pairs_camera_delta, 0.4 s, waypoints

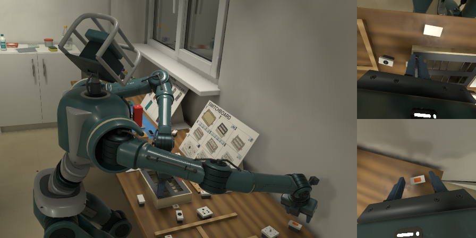R 437 348 1201, 25 65 72, 78 30 -55, 62. L -69 276 1260, -9 92 39, -27 -40 88, 8. Base. Camera 814, 9 -92 -38

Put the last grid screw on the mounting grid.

R: position x=+0 y=+0 z=+0 | L: position x=-2 y=+12 z=+4 rotation rx=+0.2 ry=-0.1 rz=-0.1 grip=-8 | base forward=+0 left=+0 turn_left=+0.0
